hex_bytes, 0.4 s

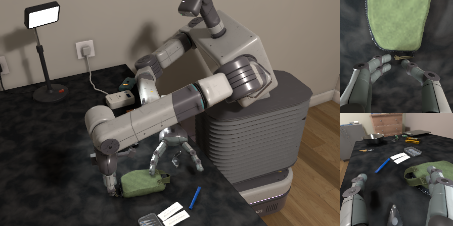R 16 726 738, 6 35 -94, -100 0 -7, 126, tips 0 -75 146, 12 74 147, -12 74 147. L -179 744 681, 0 100 0, 24 0 -97, 22, tips 0 20 145, 12 -19 147, -12 -19 147. Camera 765, 0 57 82, 100 0 0

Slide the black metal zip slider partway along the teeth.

800800800800800800128800800800800800800800800800803802840800800800D29800800800800800800800800800
